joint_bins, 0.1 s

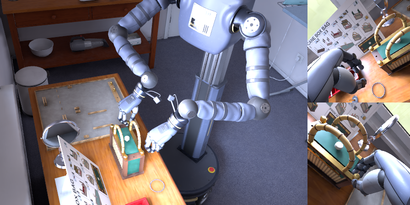R joints 52 20 -89 95 16 -84 97, 508 -39 151, 1 0 -100, 97 -25 1, 9, tips 15 33 124, 24 57 125, 6 57 124, -10 43 56, -21 42 51. L joints 30 35 -37 97 38 -64 12, 572 185 217, 0 0 -100, -91 41 0, 21, tips 15 -29 124, 24 -65 125, 6 -64 125, -10 -41 66, -22 -39 59. Torso joints 900. Base. Camera 1247 684 1202, -58 -46 -67, -68 73 9

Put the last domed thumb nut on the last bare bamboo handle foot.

128 129 128 129 128 130 127 0 127 125 129 129 129 129 128 129 129 128 128 128 128 128 128 132 120 127 124 117 123 139 55 128 128 128 128 128 128 128 128 128 128 128 128 128 128 128 128 128 128 128
